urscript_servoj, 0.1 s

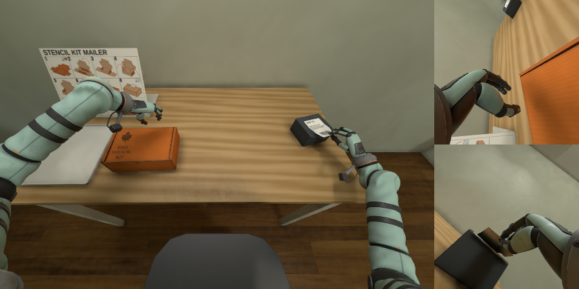R joints 5 29 25 87 137 -43 -82, 522 -448 879, 85 24 -47, 45 12 88, 0, tips 13 36 103, 18 43 104, 1 43 105. L joints 47 61 -29 103 91 -74 -3, 559 247 920, 23 15 -96, -53 85 0, 36, tips 13 -15 105, 17 -63 106, 3 -63 105. Torso joints 223. Base. Head 0 46. Camera 150 0 1336, 58 0 -82, 0 -100 0
servoj([0.0838, 0.5002, 0.4339, 1.5212, 2.3897, -0.7538, -1.4275]) # right
rq_move(255) # right
set_thumb([0.013, 0.036, 0.103]) # right
set_index([0.018, 0.043, 0.104]) # right
set_middle([0.001, 0.043, 0.105]) # right
servoj([0.8143, 1.0608, -0.5113, 1.7897, 1.5866, -1.2929, -0.0466]) # left
rq_move(143) # left
set_thumb([0.013, -0.015, 0.105]) # left
set_index([0.017, -0.063, 0.106]) # left
set_middle([0.003, -0.063, 0.105]) # left
set_torso([0.223])
set_base([0.000, 0.000, 0.0000])
set_head([-0.0011, 0.8025])

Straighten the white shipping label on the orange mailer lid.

servoj([0.0757, 0.5276, 0.4237, 1.5638, 2.3651, -0.7107, -1.3860]) # right
set_thumb([0.015, 0.053, 0.095]) # right
set_index([0.017, 0.033, 0.099]) # right
set_middle([0.004, 0.035, 0.100]) # right
rq_move(142) # left
set_base([0.000, 0.000, -0.0001])
